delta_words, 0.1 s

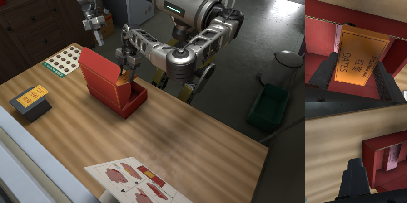R -263 538 797, 22 90 -38, 83 -38 -41, 0. L -123 578 588, -21 94 -27, 79 0 -62, 57. Base. Camera 699, 1 79 61, 100 -1 0

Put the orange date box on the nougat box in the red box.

R down 1 L left 32 down 17 near 17 tipaway 0 close 2 B500500500
